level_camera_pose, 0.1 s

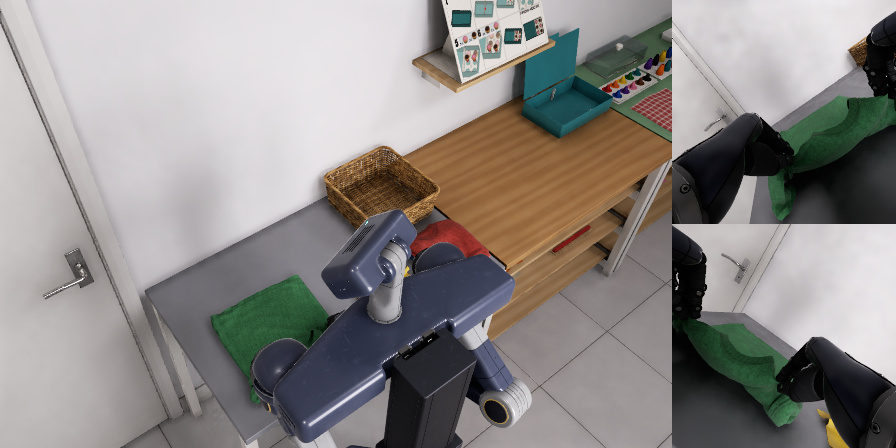R -17 1496 989, -45 84 29, -62 -53 58, 0, tips 9 39 125, 17 50 125, 4 54 127, -13 47 121, -28 49 109. L -165 1492 874, -17 85 51, 42 53 -74, 0, tips 15 -42 125, 21 -52 126, 3 -50 126, -13 -47 122, -28 -49 109. Base. Camera 2389, 0 73 69, 100 0 0
R496874497455584529438447558000t500500500i500500500m500500500r500500500l500500500 L459873469483585551542553426000t500500500i500500500m500500500r500500500l500500500 B500500500

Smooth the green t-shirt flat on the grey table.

R497877496454585526437448557000t508525490i503486494m501490495l500501500 L460874470486585550538551423000t503476490i498515494m501507496r500499500
